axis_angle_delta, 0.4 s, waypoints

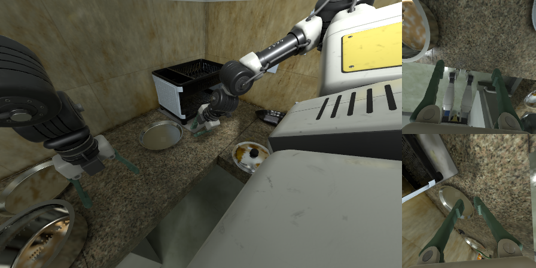R 541 -409 128, 54 3 -84, -81 28 -51, 26. L 512 -25 178, 0 0 -100, 0 -100 0, 124. Camera 186 -61 564, 50 -54 -68, -74 -68 0

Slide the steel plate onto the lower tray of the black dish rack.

right position: 4.3 0.8 -3.8; rotation: -0.24 -0.39 0.89 26.4
left position: 0.0 0.0 0.0
